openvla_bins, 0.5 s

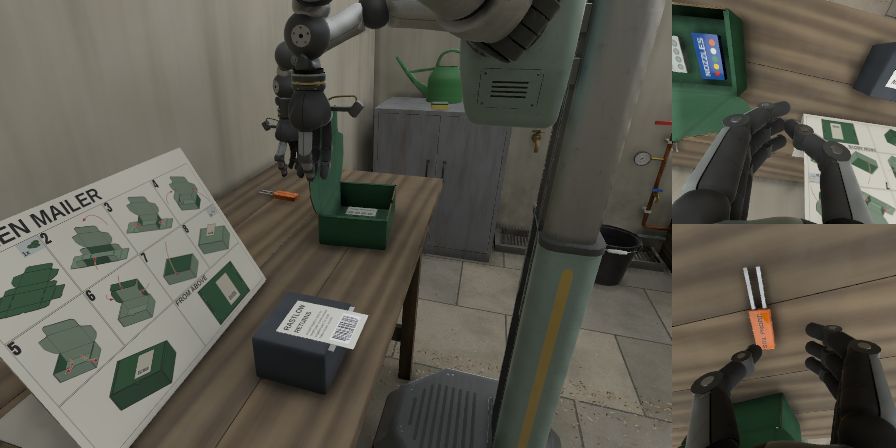R -134 -168 1237, 0 91 42, 46 -38 80, 51, tips 0 -35 145, 23 33 146, 0 33 147, -23 33 147. L -46 -101 786, 1 90 43, -21 42 -88, 0, tips 0 9 145, 23 -2 146, 0 -6 147, -23 -3 146. Base. Camera 460, -1 -90 -43

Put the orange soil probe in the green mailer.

127 128 129 128 128 128 103 128 128 128 128 128 128 128 128 128 128 128 128 127 128 129 128 128 128 1 128 128 128 128 128 128 128 128 128 128 128 128 129 128 128
